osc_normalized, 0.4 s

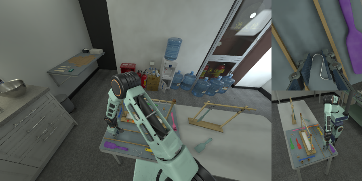R 297 371 783, 0 0 -100, -99 14 0, 27. Base. Camera 1 148 1600, 73 13 -67, 17 -98 0

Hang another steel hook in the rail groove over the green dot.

[0.009, -0.008, 0.125, -0.009, -0.001, -0.002, 0.63, 0.000, 0.000, 0.000]
